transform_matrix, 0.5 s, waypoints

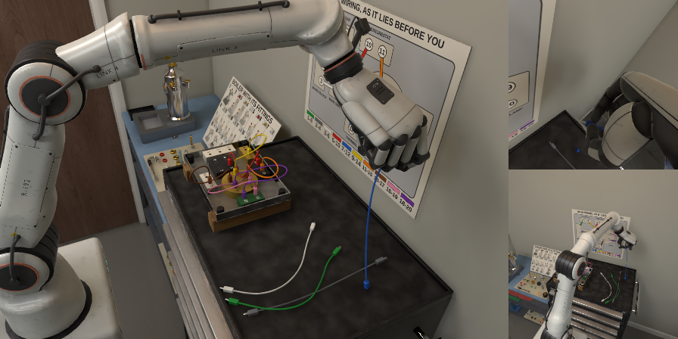R 713 -204 293, 17 4 -98, 36 -93 3, 0, tips 25 54 154, 26 80 157, 9 64 89, -15 61 80, -32 59 73. Base. Camera 238 -651 740, 34 72 -60, 91 -42 0
matrix: 0.917 0.359 0.173 0.713 0.358 -0.933 0.035 -0.204 0.174 0.029 -0.984 0.293; gripper: 0.000; thumb: 0.025 0.054 0.154; index: 0.026 0.080 0.157; middle: 0.009 0.064 0.089; ring: -0.015 0.061 0.080; little: -0.032 0.059 0.073
base: 0.000 0.000 0.000

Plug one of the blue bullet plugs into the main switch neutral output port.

matrix: 0.529 0.845 -0.081 0.740 0.826 -0.535 -0.176 -0.076 -0.192 0.026 -0.981 0.294; thumb: 0.026 0.058 0.152; index: 0.027 0.076 0.155; ring: -0.014 0.061 0.080; little: -0.031 0.059 0.073
